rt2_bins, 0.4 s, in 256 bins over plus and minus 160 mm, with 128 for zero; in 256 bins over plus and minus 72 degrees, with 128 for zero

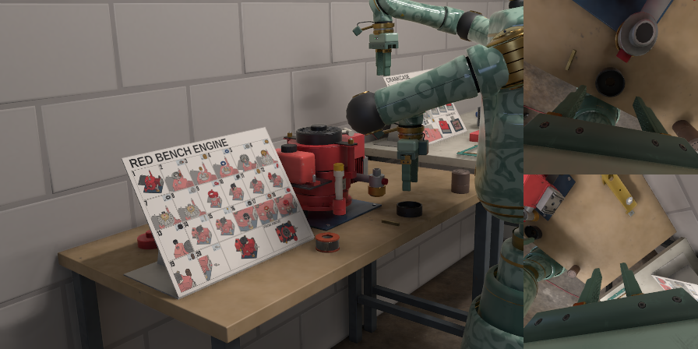R 469 -397 1112, 0 1 -100, 64 -76 -1, 34. L 321 -33 849, -1 0 -100, -3 -100 0, 84. Base. Camera 66 1513 1263, 39 -89 -24, -92 -39 -5

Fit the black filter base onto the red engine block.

0 128 128 128 128 128 128 176 128 128 110 128 128 128 60 128 128 128
